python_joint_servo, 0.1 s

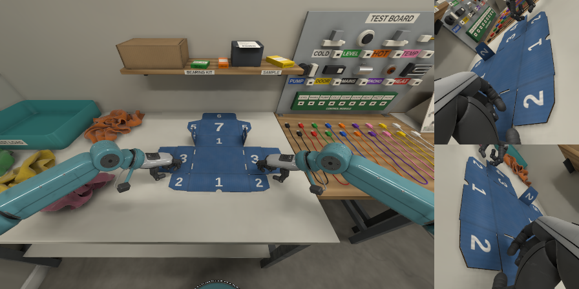R joints 48 57 -49 111 73 -49 -17, 501 -195 817, 11 10 -99, 55 82 14, 19, tips 17 23 107, 17 70 108, 6 43 74. L joints 51 55 -52 110 72 -49 -16, 507 181 818, 11 -10 -99, -53 83 -14, 19, tips 17 -23 107, 17 -70 107, 6 -44 75. Torso joints 229. Base. Head 0 44. Camera 182 0 1287, 72 0 -69, 0 -100 0
right.servo_j([0.838, 0.992, -0.848, 1.943, 1.275, -0.854, -0.291])
right.gripper.move(0.019)
right.move_thumb(0.017, 0.023, 0.107)
right.move_index(0.017, 0.070, 0.108)
right.move_middle(0.006, 0.043, 0.074)
left.servo_j([0.896, 0.957, -0.903, 1.923, 1.262, -0.858, -0.280])
left.gripper.move(0.019)
left.move_thumb(0.017, -0.023, 0.107)
left.move_index(0.017, -0.070, 0.107)
left.move_middle(0.006, -0.044, 0.075)
torso.move(0.229)
base.move(0.000, 0.000, 0.000)
head.move(0.001, 0.768)

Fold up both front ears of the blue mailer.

right.servo_j([0.839, 0.994, -0.848, 1.944, 1.278, -0.857, -0.291])
right.move_index(0.017, 0.069, 0.108)
left.servo_j([0.896, 0.958, -0.904, 1.923, 1.267, -0.861, -0.282])
left.move_thumb(0.017, -0.023, 0.106)
left.move_index(0.017, -0.069, 0.108)
head.move(0.002, 0.768)
